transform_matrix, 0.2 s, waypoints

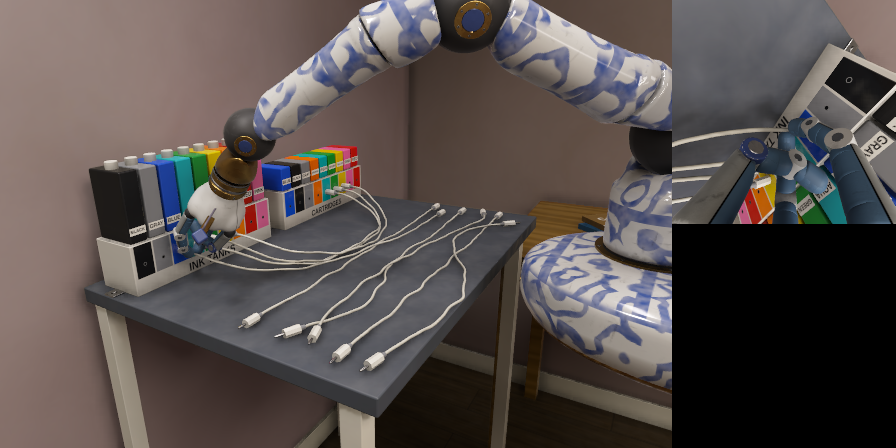R 695 316 55, 58 3 -82, 82 4 58, 18, tips 0 28 101, 8 9 148, -7 7 147. Base. Camera 35 803 352, 57 -76 -31, -81 -59 -4
matrix: -0.050 0.816 0.576 0.695 0.999 0.040 0.029 0.316 0.000 0.576 -0.817 0.055; gripper: 0.018; thumb: 0.000 0.028 0.101; index: 0.008 0.009 0.148; middle: -0.007 0.007 0.147
base: 0.000 0.000 0.000

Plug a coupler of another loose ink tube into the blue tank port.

matrix: -0.048 0.817 0.575 0.695 0.999 0.040 0.027 0.315 -0.002 0.576 -0.818 0.055; index: -0.009 0.007 0.140; middle: 0.010 0.006 0.137
